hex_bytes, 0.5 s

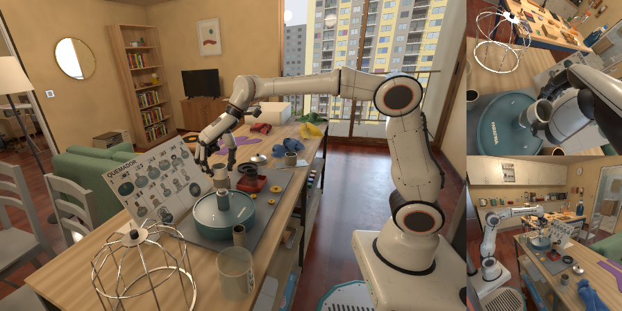R -82 370 737, 0 100 1, -96 0 -29, 49, tips 21 27 177, 34 97 178, 9 98 178, -14 61 79, -31 60 72. Camera 1426, -3 40 92, 100 8 0

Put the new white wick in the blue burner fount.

8218179407F87ED801C0C800800800800800800800800800800800800800800800
